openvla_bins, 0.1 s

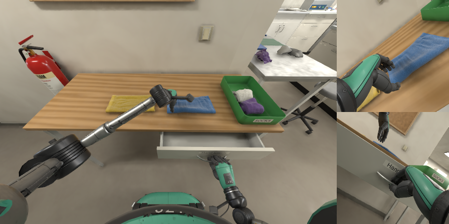R 216 254 580, -16 -9 98, -6 -99 -10, 0, tips 16 47 121, 21 57 125, 4 51 123, -12 50 121, -27 59 109. L 27 -34 602, 13 55 83, -15 84 -53, 47, tips 15 -16 124, 21 -78 126, 4 -78 126, -13 -78 121, -28 -81 109. Base. Head 0 43. Camera 1316, 0 -66 -75

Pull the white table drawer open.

128 134 123 128 128 128 1 128 128 128 128 128 128 128 128 128 128 128 128 128 128 128 128 128 128 128 128 128 125 128 128 128 128 128 128 128 128 128 128 128 128 128 128 128 128 128 128 128 128
